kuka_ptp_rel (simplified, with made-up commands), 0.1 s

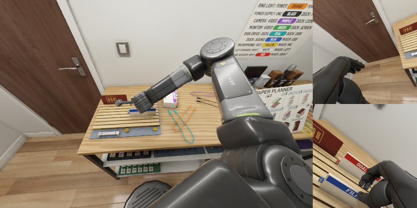R joints 110 35 -127 119 -137 80 -59, 492 -188 121, 18 -8 -98, 89 -42 20, 9, tips 15 35 125, 23 59 125, 7 59 126, -10 40 66, -21 39 60. L joints 32 120 19 117 121 -86 33, 272 342 476, 0 0 -100, -100 0 0, 96, tips 15 12 123, 21 -106 124, 4 -106 125, -13 -107 122, -28 -104 102. Torso joints 307. Base. Head -30 44. Camera 76 -40 581, 60 -36 -71, -50 -87 2

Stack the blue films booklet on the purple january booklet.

R: PTP_REL {A1 -0.52, A2 -0.01, A3 -0.25, A4 -0.25, A5 -0.60, A6 -0.21, A7 0.26}
R: GRIP(9.2)
